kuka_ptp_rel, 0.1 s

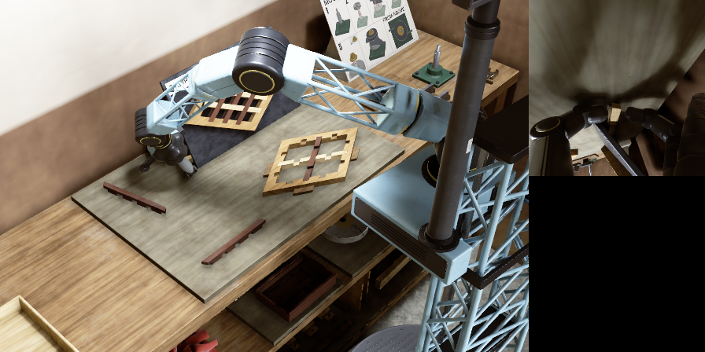R joints -49 64 -23 79 -18 45 51, 783 317 38, 28 -48 -83, 96 8 28, 25, tips 0 -26 158, 30 122 159, 0 23 161, -30 125 157. Torso joints 601. Camera -730 1254 1450, 59 -49 -64, -64 -77 0

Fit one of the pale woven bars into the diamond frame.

PTP_REL {A1 0.05, A2 0.06, A3 -0.01, A4 0.00, A5 0.00, A6 -0.08, A7 -0.02}
